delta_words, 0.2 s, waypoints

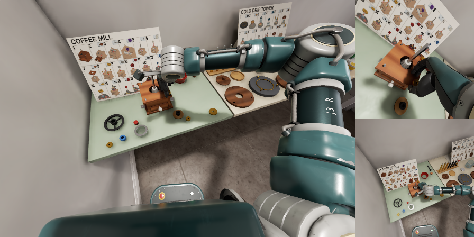R -62 394 404, 0 100 -1, -33 1 94, 31, tips 13 22 124, 24 68 125, 6 68 125, -10 41 66, -21 39 59. Base. Camera 514, 0 84 54, 100 0 0

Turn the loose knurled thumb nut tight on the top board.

R right 19 up 1 near 12 tipaway 0 close 3t503503500i500500500m500500500r500500499l500500500 B500501501
